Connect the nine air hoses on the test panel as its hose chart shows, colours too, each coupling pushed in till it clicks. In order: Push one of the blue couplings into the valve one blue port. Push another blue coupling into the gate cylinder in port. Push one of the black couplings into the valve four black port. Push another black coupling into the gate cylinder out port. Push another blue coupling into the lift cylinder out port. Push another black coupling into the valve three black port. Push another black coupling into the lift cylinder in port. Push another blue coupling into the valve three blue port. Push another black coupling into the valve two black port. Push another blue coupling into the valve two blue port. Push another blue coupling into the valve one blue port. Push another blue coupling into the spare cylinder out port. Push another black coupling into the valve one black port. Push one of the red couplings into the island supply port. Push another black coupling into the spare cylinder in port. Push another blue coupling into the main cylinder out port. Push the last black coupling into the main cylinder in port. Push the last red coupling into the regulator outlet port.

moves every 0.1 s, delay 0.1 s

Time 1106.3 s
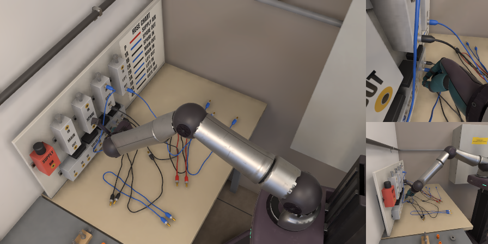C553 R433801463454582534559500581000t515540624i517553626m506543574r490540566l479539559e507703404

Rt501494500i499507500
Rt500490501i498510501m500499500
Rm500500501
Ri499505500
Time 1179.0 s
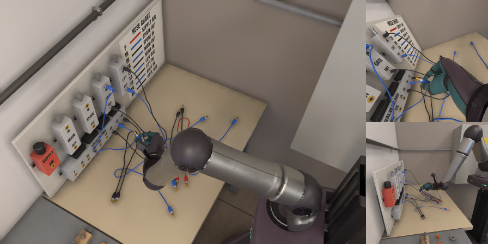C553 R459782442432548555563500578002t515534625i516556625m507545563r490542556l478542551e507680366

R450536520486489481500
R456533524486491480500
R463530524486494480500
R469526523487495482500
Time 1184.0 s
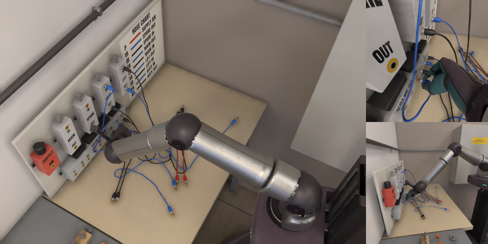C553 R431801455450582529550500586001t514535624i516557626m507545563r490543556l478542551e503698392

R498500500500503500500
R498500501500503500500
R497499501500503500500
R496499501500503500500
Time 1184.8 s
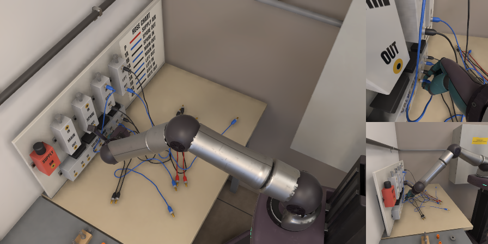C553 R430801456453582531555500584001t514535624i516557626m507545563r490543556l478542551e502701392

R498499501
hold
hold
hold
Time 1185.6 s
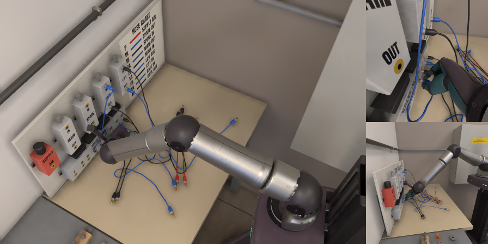C553 R430801456453582531555500583001t514535624i516557626m507545563r490543556l478542551e502701393

R500499501t503508498i501491497
R502499500501500502500t500499500i501500500
R505501498502501509500t500498500i500502500
R508503496504502516500t501496500i500504500
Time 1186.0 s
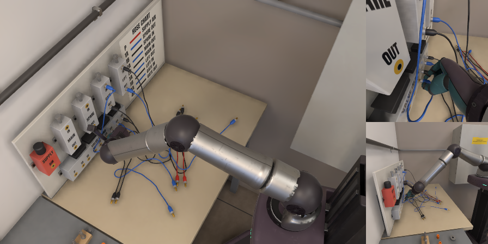C553 R430801456452582532555500584003t514533624i516558626m507545563r490543556l478542551e502701392

R511506494506504522500t500496500i499504500e491498471
R513506493507504525500t500498500e488503464
R513507493507504526500i499503500m500500502r500499502l500499501e486510460
R513507494507504527500t501500500i500501500m500498504r500498504l500498504
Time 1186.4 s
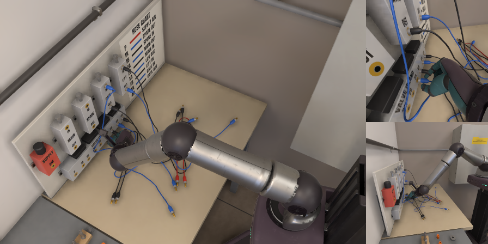C553 R432802454437567538557507582009t514530624i515562626m507545563r490543556l478542551e500700386

R511506495506504527500m500497505r500497505l501497504
R509505496506504526500t501500500m499500505r500499507l501499505
R506503498504503520500i500500499m499500504r500499506
Rm500500504r500500507l500500503
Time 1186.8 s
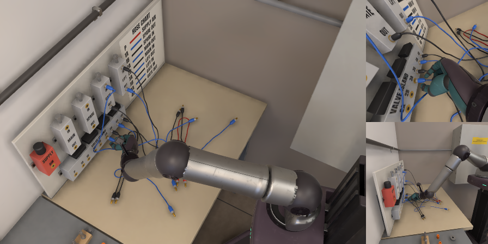C553 R434803453423545545557518581008t515530624i515563626m506543569r490540563l479539556e497705374

R502500500m500499503r500500505l500499502
Rm500500502r500501504l500500502
Rm500501502
hold
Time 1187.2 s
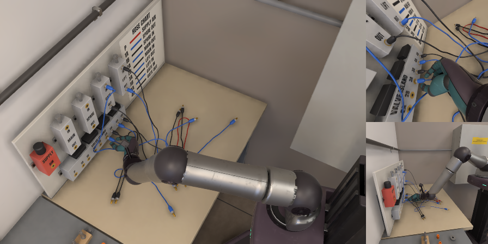C553 R434803453420539546556521580008t515530624i516563625m506542573r490540569l478539559e496707372

hold
R502500500t500505500i500496500r500500498
R502500500500501500500r500500497
Rt500505500i500496500
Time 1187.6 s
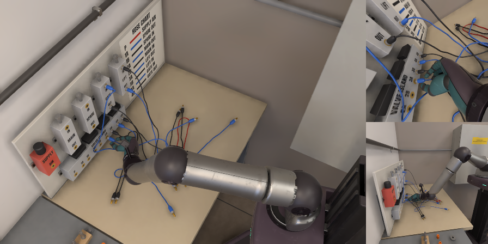C553 R434803453420539546556521580005t515532624i516562625m507543574r490540568l478539559e496707372

Rt500505500i500496500
Rt500504500i500496500
Rt500505500i501496500
Rt500502500i500499500
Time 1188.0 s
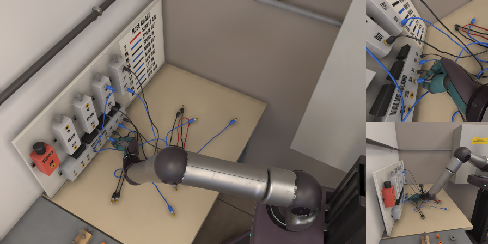C553 R435804453421539547557521580000t515537625i516558626m507543574r490540566l478539559e496707372

Rt500508498i501493498m500500499r500500499
R500499501t501509497i502491497m500500497r500500497l501500498
R499499502
R497498502i501492497m500500497r500500497l500500497
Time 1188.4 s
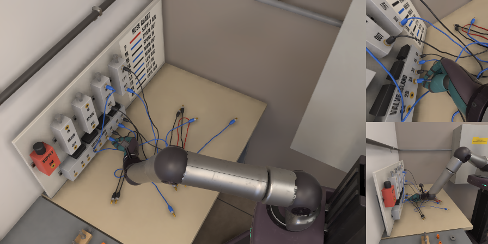C553 R435804453421539547557521580000t515539625i516557626m507544572r490540564l479540558e496707372

R495497503t501509497i501491497m500500498
R494497503t501510497i501490497m500500497r500501498l500501498
R492496504t502511496i502489496r500501498
R491496504t502512496i502487496m500500498r500501498l500501498
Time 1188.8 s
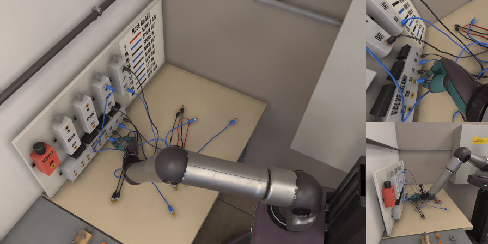C553 R434803453421539547557521579000t514539624i516557626m507544569r490541562l478540555e496707372

R490497505t503513495i503486495m500501498r500501498
R489497505t503514495i503485494m500501498r500501498l500500498
R488497506t504515495i503483494m500500498r499501498
R488496505501499501500t504516494i503482493m500500498r499501498
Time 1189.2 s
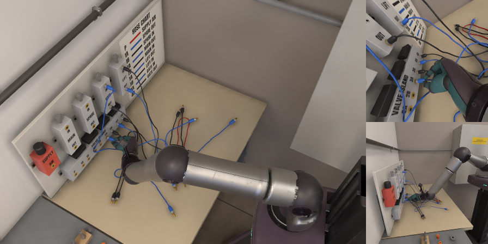C553 R434803453421540547558521579000t513540624i517557626m507545566r490542559l478541553e496708373

Rt504517494i503481493m500500498l500501499
R489497505
Rt504514495i501483494m500500498r500500498l500501499
Rt503509497i500489496m499500500r500500499l501500500
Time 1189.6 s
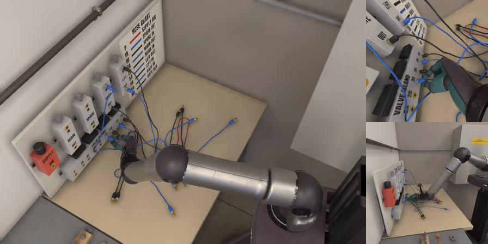C553 R433803454421539547557520579000t512540624i517557626m507545564r489543558l478542552e496708373

Rt503507498i500491497m500500502r500499501l501499501
hold
Rm500499503r500499503l501499502
hold
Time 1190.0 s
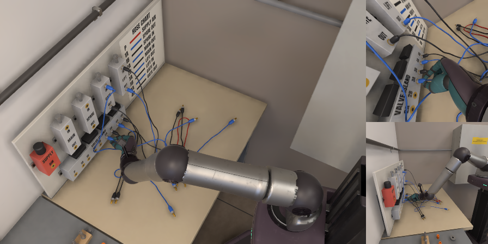C553 R433803454421539547557520579000t511540624i516557626m507544566r490542558l478541553e496708373

hold
Rm500500502r500500501l500500501
hold
hold
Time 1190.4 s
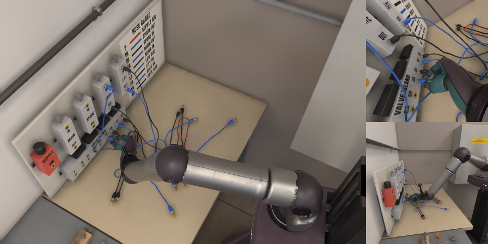C553 R432803454421539547557520579000t511540624i516558626m506543568r490541560l478540555e496708373

hold
hold
hold
hold
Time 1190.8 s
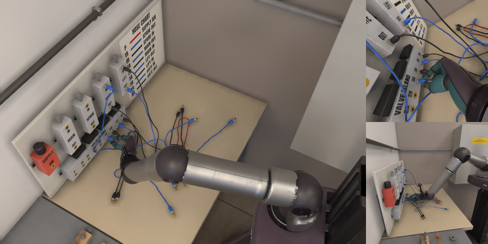C553 R432803454421539547557520579000t511540624i516558626m506544569r490541560l478540555e496708373

hold
hold
hold
hold
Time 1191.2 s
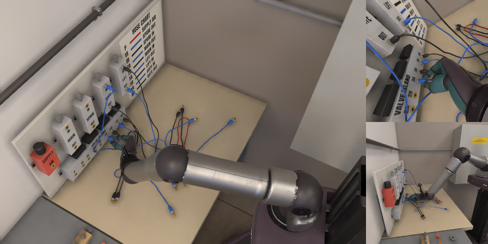C553 R432803454421539547557520579000t511540624i516558626m506544569r490541560l478540555e496708373

hold
hold
hold
hold
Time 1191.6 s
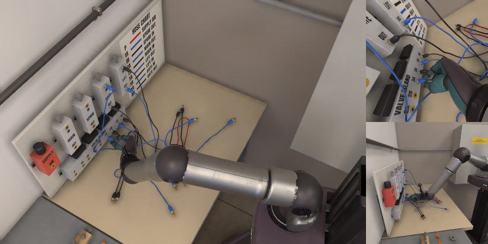C553 R432803454421539547557520579000t511540624i516558626m506544569r490541560l478540555e496708373

hold
R498499501t504507498i501491497r500500501l501500501
R502500500t504501499i500496498m500500502r500500502
R503500499t504493500i500504499r500498503l500500502
R504498498500499500500t503489501i499508500m500500502r500498504
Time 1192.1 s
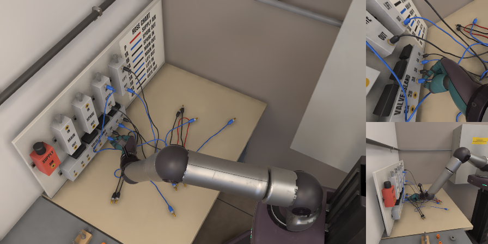C553 R433803454421539547557520580000t512539624i516558625m506544569r490541561l479540556e496708373

R508490494499498496500t503489501i499509501m500500502l500500502
R513480489499497491500m500500502r500500503
R514468480498495485500t500498500i500502500m500500502r500501502l500500501
R512460472497494481500m500500502r500501502l500500501
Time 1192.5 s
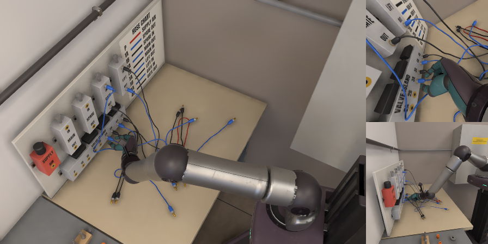C553 R434801452421542545556519580012t515528625i515566626m506544572r490539565l478540558e496704372

R504457464497493478500r500501500
R497459460497493476500
R489466461497493476500l501499501
R483474466497493478500
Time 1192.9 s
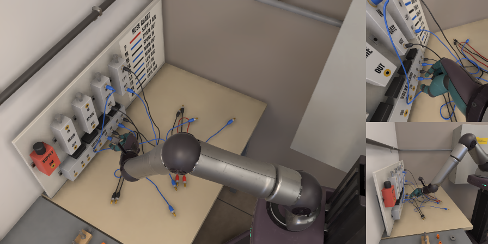C553 R437789443429559539554509584012t515528624i515566625m507544574r490540566l478540559e502688370

R482483474497495484500
R483490481498496489500
R489494488
R494497494
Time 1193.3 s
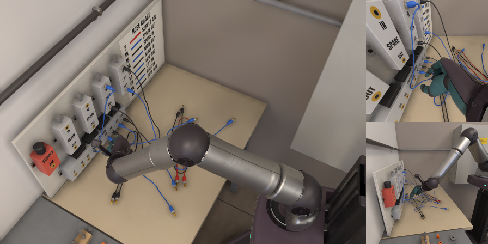C553 R432783433440573534550501587012t515528624i515566625m507544574r490540566l479539560e506682371

hold
hold
hold
hold
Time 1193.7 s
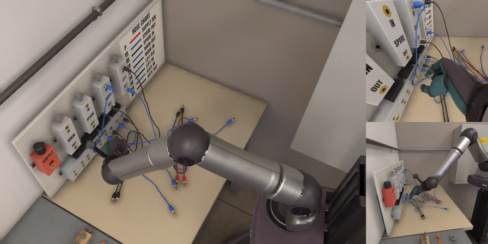C553 R430783431442574533549500587012t515528624i515566625m507544574r490540566l479539560e506682372

hold
hold
R501499501
hold
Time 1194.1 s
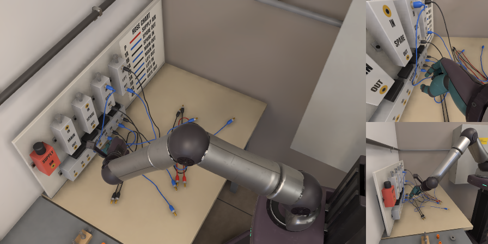C553 R430783431441574533549500587012t515528624i515566625m507544574r490540566l479539560e506682372

hold
hold
hold
hold
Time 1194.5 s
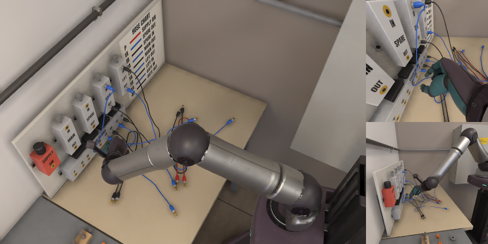C553 R430783431441574533549500587012t515528624i515566625m507544574r490540566l479539560e506682372

hold
hold
hold
hold
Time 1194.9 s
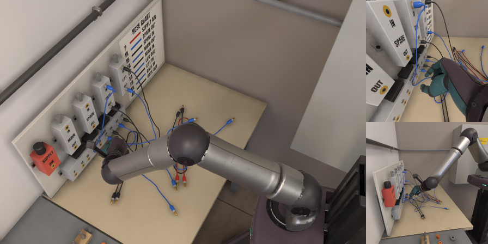C553 R430783431441574533549500587012t515528624i515566625m507544574r490540566l479539560e506682372

hold
hold
hold
hold
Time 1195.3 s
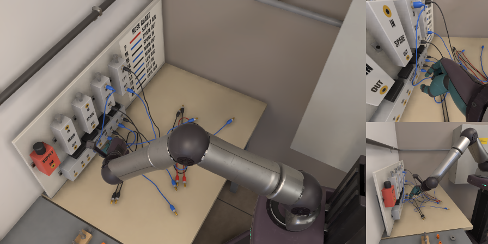C553 R430783431441574533549500587012t515528624i515566625m507544574r490540566l479539560e506682372

hold
hold
hold
hold
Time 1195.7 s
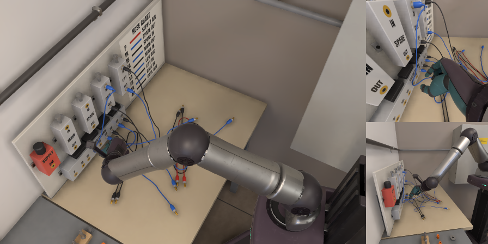C553 R430783431441574533549500587012t515528624i515566625m507544574r490540566l479539560e506682372

hold
hold
hold
hold
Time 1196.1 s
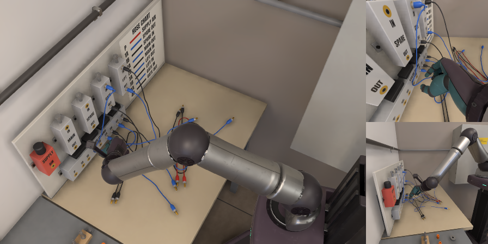C553 R430783431441574533549500587012t515528624i515566625m507544574r490540566l479539560e506682372

hold
hold
hold
hold
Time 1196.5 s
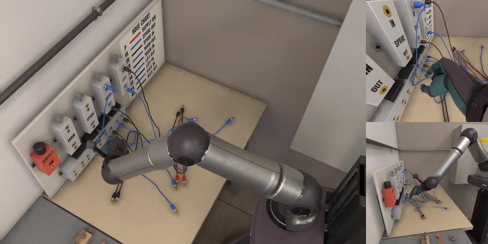C553 R430783431441574533549500587012t515528624i515566625m507544574r490540566l479539560e506682372

hold
hold
hold
hold
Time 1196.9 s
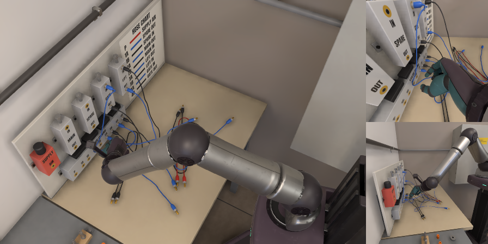C553 R430783431441574533549500587012t515528624i515566625m507544574r490540566l479539560e506682372

hold
hold
hold
hold
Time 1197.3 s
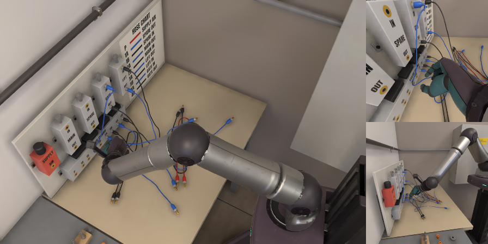C553 R430783431441574533549500587012t515528624i515566625m507544574r490540566l479539560e506682372

hold
hold
hold
hold
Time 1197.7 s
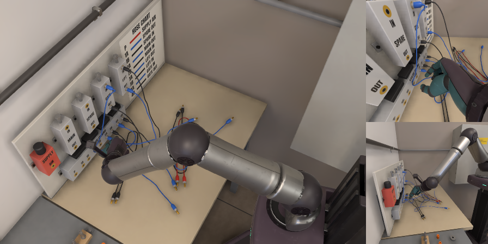C553 R430783431441574533549500587012t515528624i515566625m507544574r490540566l479539560e506682372

hold
hold
hold
hold
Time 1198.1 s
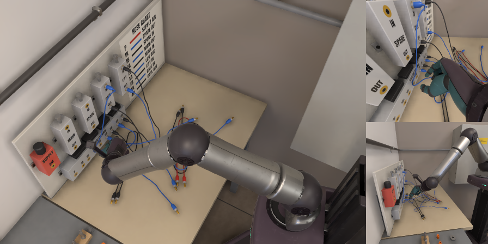C553 R430783431441574533549500587012t515528624i515566625m507544574r490540566l479539560e506682372

hold
hold
hold
hold
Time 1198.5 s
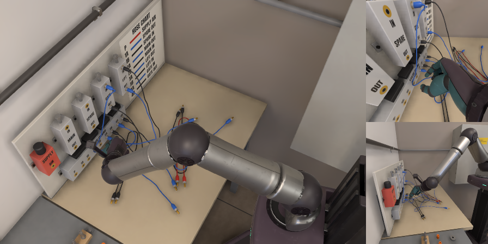C553 R430783431441574533549500587012t515528624i515566625m507544574r490540566l479539560e506682372

hold
hold
hold
hold
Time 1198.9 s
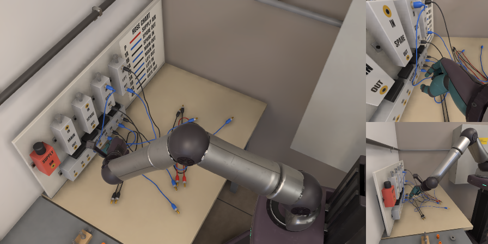C553 R430783431441574533549500587012t515528624i515566625m507544574r490540566l479539560e506682372

hold
hold
hold
hold
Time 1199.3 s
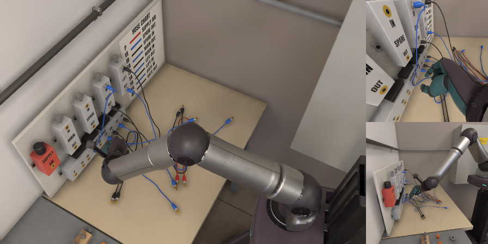C553 R430783431441574533549500587012t515528624i515566625m507544574r490540566l479539560e506682372

hold
hold
hold
hold
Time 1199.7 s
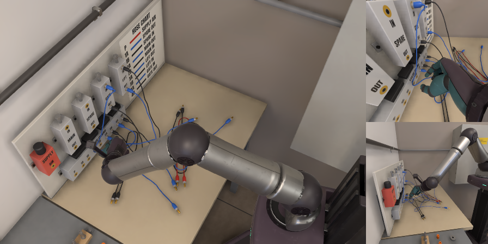C553 R430783431441574533549500587012t515528624i515566625m507544574r490540566l479539560e506682372

hold
hold
hold
hold
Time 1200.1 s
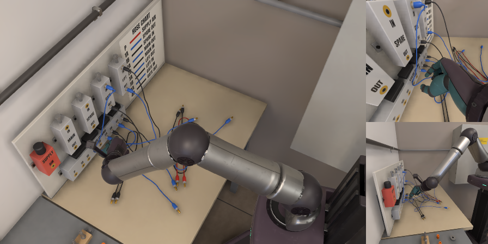C553 R430783431441574533549500587012t515528624i515566625m507544574r490540566l479539560e506682372

hold
hold
hold
hold
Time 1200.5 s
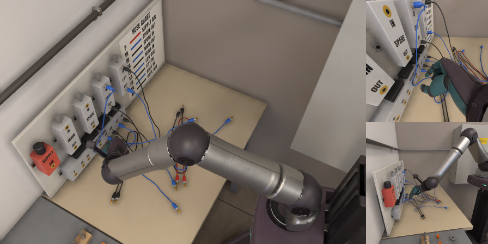C553 R430783431441574533549500587012t515528624i515566625m507544574r490540566l479539560e506682372

hold
hold
hold
hold
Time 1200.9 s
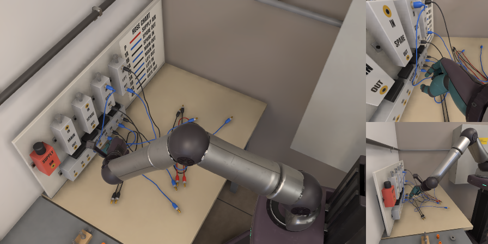C553 R430783431441574533549500587012t515528624i515566625m507544574r490540566l479539560e506682372

hold
hold
hold
hold
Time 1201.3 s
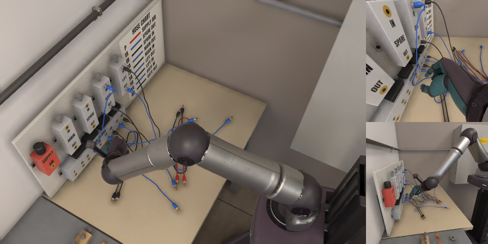C553 R430783431441574533549500587012t515528624i515566625m507544574r490540566l479539560e506682372

hold
hold
hold
hold
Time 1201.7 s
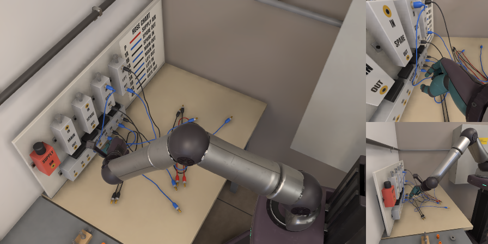C553 R430783431441574533549500587012t515528624i515566625m507544574r490540566l479539560e506682372

R496506504500497499500
R491513507499494499500
R486521510499490498500
R482524511499488498500
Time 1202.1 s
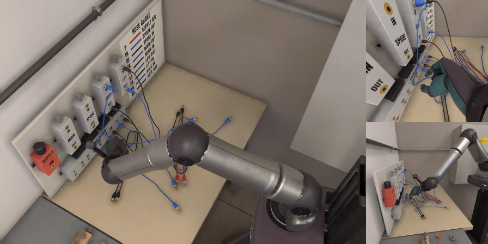C553 R429784432441575531547500588012t515528624i515566625m507544574r490540566l479539560e505683372

R482525511499488498500e490523509
R483522510499490499500e490523509
R488517507499493499500e492518506
R492512504
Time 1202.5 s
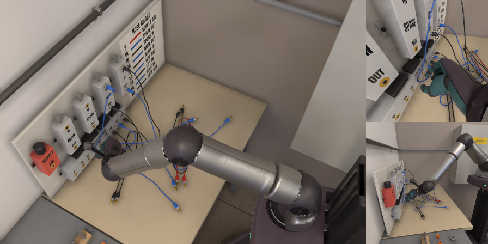C553 R423792435440576524536500593012t515528624i515566625m507544574r490540566l479539560e502690375

R496506502
hold
R500500501
hold
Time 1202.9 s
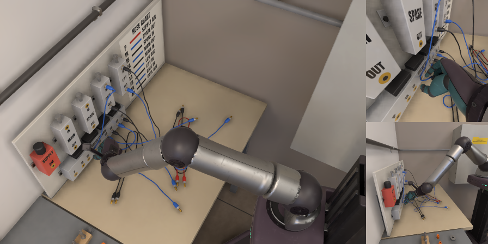C553 R421795436439577521533500594012t515528624i515566625m507544574r490540566l479539560e501693376

hold
hold
hold
hold
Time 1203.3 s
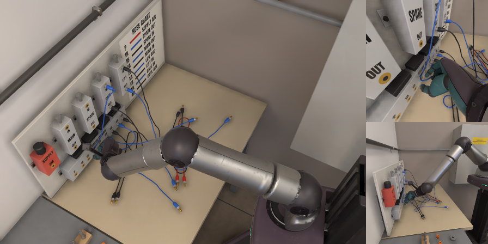C553 R421795436439577521533500594012t515528624i515566625m507544574r490540566l479539560e501693377

hold
hold
hold
hold
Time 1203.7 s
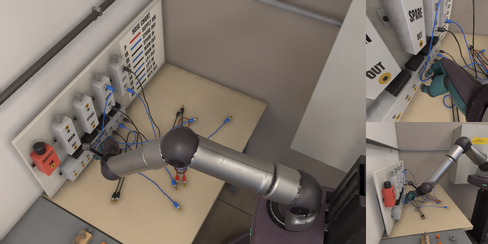C553 R421795436439577521533500594012t515528624i515566625m507544574r490540566l479539560e501693377

hold
hold
hold
hold
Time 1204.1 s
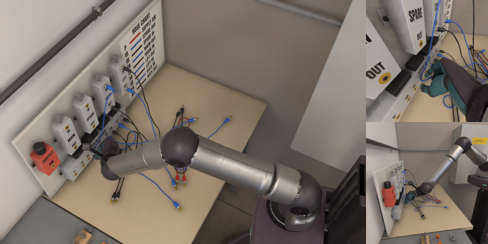C553 R421795436439577521533500594012t515528624i515566625m507544574r490540566l479539560e501693377

hold
hold
hold
hold
